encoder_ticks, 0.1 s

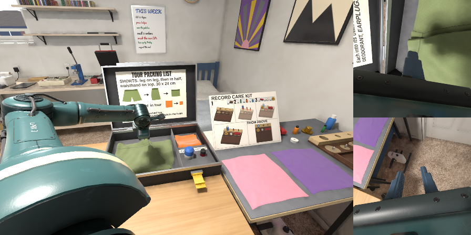R joints 84 68 -66 136 63 -86 66, 443 -243 1070, 67 1 -74, 0 -100 -2, 36. L joints 61 98 -79 99 56 -59 -13, 376 653 907, 29 49 -82, -41 -72 -57, 0. Torso joints 380. Base. Head 50 28. Camera 88 70 1336, 57 68 -47, 77 -64 0
3002,2823,1295,3598,2769,1064,2797,36,2747,3165,1147,3179,2681,1375,1899,0,380,0,0,2048,2616,2366

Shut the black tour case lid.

3002,2823,1295,3598,2769,1064,2797,36,2731,3131,1134,3113,2680,1414,1891,0,380,0,0,2048,2615,2366
